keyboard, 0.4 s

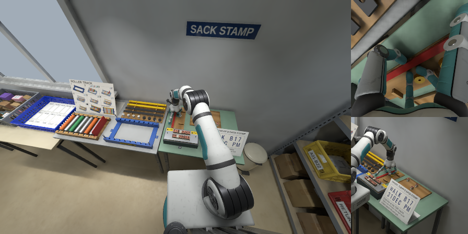R 0 845 698, 0 100 0, 99 0 -16, 31, tips 0 -24 133, 112 -36 130, 13 19 132, -14 19 132, -113 -37 129. Base. Camera 851, 0 78 62, 100 0 0

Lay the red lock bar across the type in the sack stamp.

> x13 thumb 0 7 0 middle -4 -6 0 ring 3 -5 0
